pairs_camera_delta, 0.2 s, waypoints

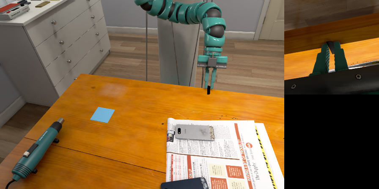R 275 -37 841, -5 98 18, 96 10 -26, 11. Camera 1316, -10 -75 -66

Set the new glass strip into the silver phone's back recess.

position x=-1 y=+0 z=+0 rotation rx=+0.1 ry=-0.1 rz=+0.1 grip=-2
